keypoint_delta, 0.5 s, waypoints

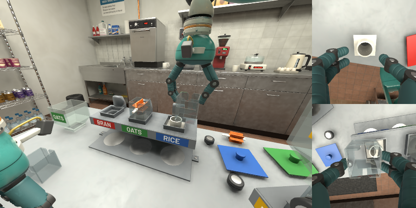R 92 103 295, 0 100 0, -90 0 43, 53, tips 0 -35 145, 12 35 147, -12 35 146. L -211 232 99, 0 100 0, 98 0 -21, 54, tips 0 36 146, 12 -35 147, -12 -35 146. Base. Head 0 23. Camera 340, 0 39 92, 100 0 0

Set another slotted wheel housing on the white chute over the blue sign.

R474505519490501512512501489t500517496i500486497m500485497 L500500500505500499496500501t500500500i500500500
